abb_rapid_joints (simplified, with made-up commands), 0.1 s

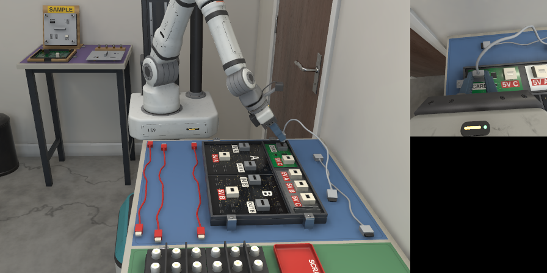R joints -32 24 121 73 32 -118, 444 368 892, 4 61 -79, 100 -6 0, 25. Torso joints 430. Base. Camera 1584 -26 1460, -89 12 -44, 12 99 2
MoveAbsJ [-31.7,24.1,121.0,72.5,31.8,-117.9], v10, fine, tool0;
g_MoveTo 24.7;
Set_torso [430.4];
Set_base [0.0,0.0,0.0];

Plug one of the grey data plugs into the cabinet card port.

MoveAbsJ [-32.0,24.8,120.8,72.2,31.4,-117.5], v40, fine, tool0;
g_MoveTo 1.0;
Set_base [-0.1,0.0,0.0];
